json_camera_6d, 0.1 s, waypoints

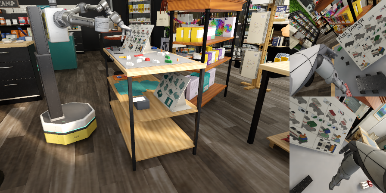R -162 -544 1776, 2 92 39, 96 -12 23, 73, tips 9 -9 133, 16 112 134, 7 47 80, -11 44 71. L -335 -805 2074, 2 92 38, -84 22 -50, 104, tips 9 10 133, 25 -112 135, 7 -113 135, -11 -113 131. Base. Camera 1167, -2 -92 -38
{"right": {"position": [-0.162, -0.544, 1.776], "rotation": [-0.262, -0.368, 0.892, 0.965, -0.120, 0.233], "gripper": 0.073, "thumb": [0.009, -0.009, 0.133], "index": [0.016, 0.112, 0.134], "middle": [0.007, 0.047, 0.080], "ring": [-0.011, 0.044, 0.071]}, "left": {"position": [-0.335, -0.805, 2.074], "rotation": [0.546, 0.312, -0.778, -0.838, 0.222, -0.499], "gripper": 0.104, "thumb": [0.009, 0.010, 0.133], "index": [0.025, -0.112, 0.135], "middle": [0.007, -0.113, 0.135], "ring": [-0.011, -0.113, 0.131]}, "base": [0.000, 0.000, 0.000]}

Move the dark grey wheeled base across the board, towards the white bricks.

{"right": {"position": [-0.172, -0.548, 1.792], "rotation": [-0.270, -0.363, 0.892, 0.963, -0.120, 0.243], "gripper": 0.061, "thumb": [0.010, -0.001, 0.134], "index": [0.017, 0.103, 0.136], "middle": [0.007, 0.047, 0.080], "ring": [-0.010, 0.043, 0.072]}, "left": {"position": [-0.335, -0.805, 2.074], "rotation": [0.546, 0.310, -0.778, -0.837, 0.222, -0.499], "gripper": 0.104, "thumb": [0.009, 0.010, 0.133], "index": [0.025, -0.112, 0.135], "middle": [0.007, -0.113, 0.135], "ring": [-0.011, -0.113, 0.131]}, "base": [0.000, 0.000, 0.000]}
